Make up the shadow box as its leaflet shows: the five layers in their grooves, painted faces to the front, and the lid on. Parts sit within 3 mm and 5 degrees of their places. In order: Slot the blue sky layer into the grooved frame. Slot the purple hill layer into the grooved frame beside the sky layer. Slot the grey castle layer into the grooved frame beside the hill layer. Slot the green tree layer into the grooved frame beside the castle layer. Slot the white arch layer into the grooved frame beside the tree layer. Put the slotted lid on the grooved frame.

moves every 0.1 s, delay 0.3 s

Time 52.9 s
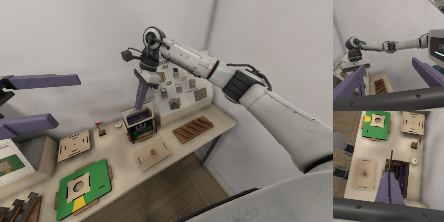C545 R472584337467592481450500586003e558544317 L456532291596507528528498404128e393587226

R500517500
R500526500
R500535500
R500540500
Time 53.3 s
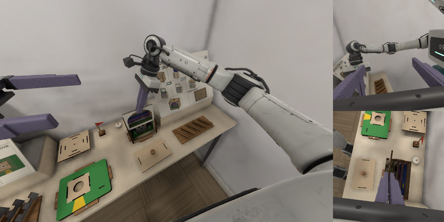C545 R472589337467592480449500586003e559546317 L456532291596507528528497404128e393587226

R500540500
R501532500
R501522500
R500513500
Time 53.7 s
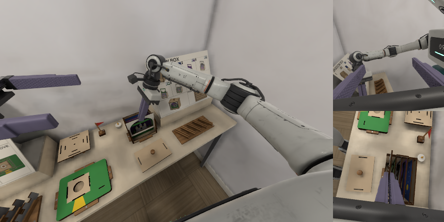C545 R472607337467592480449501586003e560555315 L456532291596507528528497404128e393587226

R500507500
R500503500
hold
hold
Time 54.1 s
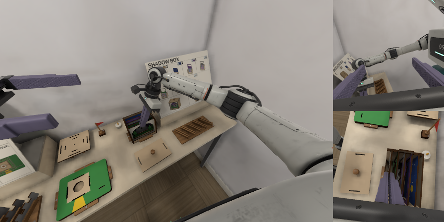C545 R472614337467592480449500586003e560558315 L456532291596507528528498404128e393587226

R500500500500500500510
R500500500500500500506
hold
hold
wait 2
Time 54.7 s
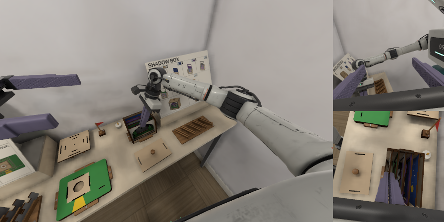C545 R472614337466592480449500586004e560558315 L456532291596507528528497404128e393587226

R500496500
R500487500
R501479498500502500534
R504474494500506500500
R506478489500510500500
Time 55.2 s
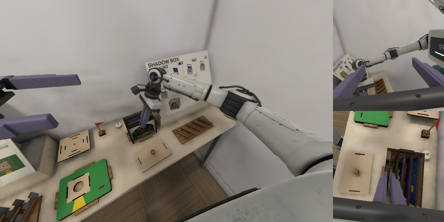C545 R472613337466592480449500586008e560558315 L456532291596507528528497404128e393587226

R508488484500514500500
R510496482500517500500
R511499480499518500500
R510501480499518501500
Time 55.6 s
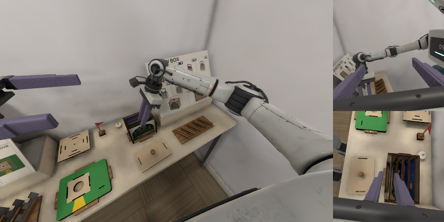C545 R474603333464592485460500592042e568555315 L456532291596507528528498404128e393587226

R510503482500518500500
R509506484499517500500
R508509485499517500500
R507512486499518500500
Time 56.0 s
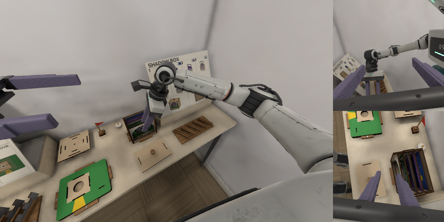C545 R478603326461592494483500599042e576556314 L456532291596507528528497404128e393587226

R507514487500518500500
R506516487500518500500
R506518488499518500500
R506520490499518500500
